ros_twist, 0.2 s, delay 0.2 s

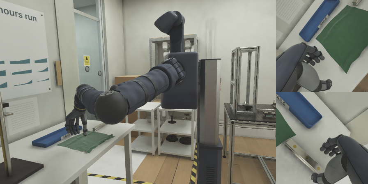R 585 -159 68, 0 0 -100, 100 8 0, 60, tips 15 9 124, 21 85 126, 4 84 126, -13 85 122, -28 87 109. L 495 245 114, -9 4 -100, -90 43 10, 53, tips 15 -13 124, 21 -81 125, 4 -81 125, -13 -81 122, -28 -83 109. Base. Camera 1 976 421, 26 -95 -14, -97 -26 -4

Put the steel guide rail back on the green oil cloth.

right_twist: {linear: {x: 0.010, y: 0.026, z: -0.091}, angular: {x: 0.00, y: 0.00, z: 0.05}}
right_gripper: {position: 0.050}
right_thumb: {thumb_x: 0.002, thumb_y: 0.030, thumb_z: 0.001}
right_index: {index_x: 0.000, index_y: -0.025, index_z: 0.000}
right_middle: {middle_x: 0.000, middle_y: -0.025, middle_z: 0.000}
right_ring: {ring_x: 0.000, ring_y: -0.026, ring_z: 0.000}
right_little: {little_x: 0.000, little_y: -0.025, little_z: 0.000}
left_twist: {linear: {x: 0.000, y: 0.000, z: 0.000}, angular: {x: 0.00, y: 0.00, z: 0.00}}
left_gripper: {position: 0.053}
left_thumb: {thumb_x: 0.000, thumb_y: 0.000, thumb_z: 0.000}
left_index: {index_x: 0.000, index_y: 0.000, index_z: 0.000}
left_middle: {middle_x: 0.000, middle_y: 0.000, middle_z: 0.000}
left_ring: {ring_x: 0.000, ring_y: 0.000, ring_z: 0.000}
left_little: {little_x: 0.000, little_y: 0.000, little_z: 0.000}
cmd_vel: {linear: {x: 0.000, y: 0.000}, angular: {z: 0.00}}
